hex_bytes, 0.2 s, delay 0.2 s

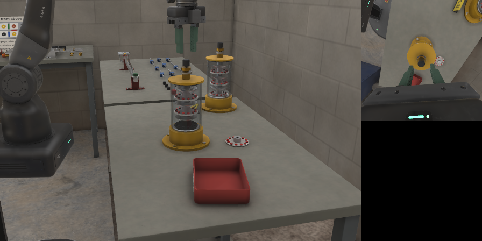R 17 171 1117, 0 100 0, 78 0 62, 42. Base. Camera 475, 0 34 94, 100 0 0

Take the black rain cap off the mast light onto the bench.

8048048B18008008009E8800800800
